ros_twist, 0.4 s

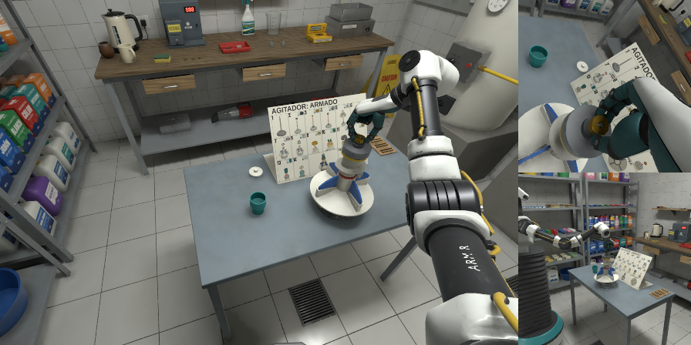R 561 -498 307, -1 0 -100, 80 60 -1, 22, tips 13 27 125, 24 66 126, 6 63 126, -10 40 66, -22 39 60. Base. Head -18 42. Camera 90 -32 733, 68 -23 -70, -31 -95 1

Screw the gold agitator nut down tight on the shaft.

twist: {linear: {x: -0.004, y: 0.004, z: -0.001}, angular: {x: -0.01, y: 0.01, z: -1.79}}
gripper: {position: 0.005}
thumb: {thumb_x: 0.004, thumb_y: 0.047, thumb_z: -0.017}
index: {index_x: -0.005, index_y: -0.027, index_z: -0.008}
middle: {middle_x: -0.003, middle_y: -0.024, middle_z: -0.013}
ring: {ring_x: 0.000, ring_y: 0.001, ring_z: -0.012}
little: {little_x: 0.001, little_y: 0.001, little_z: -0.007}
cmd_vel: {linear: {x: 0.000, y: 0.000}, angular: {z: 0.000}}
head: {pan: 0.00, tilt: 0.00}
